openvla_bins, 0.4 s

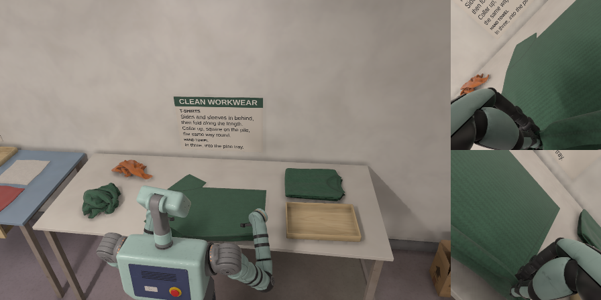R 168 438 1845, 4 89 45, 17 -45 88, 0, tips 13 33 106, 18 44 106, 5 45 106. L -320 394 1843, 5 85 53, 7 52 -85, 0, tips 11 -32 106, 18 -43 106, 3 -42 105. Base. Camera 1449, -6 -83 -55

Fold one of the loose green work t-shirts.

130 117 137 114 128 130 0 128 128 128 128 128 128 128 128 128 133 96 155 127 151 144 0 128 128 128 128 128 128 128 128 128 128 128 128
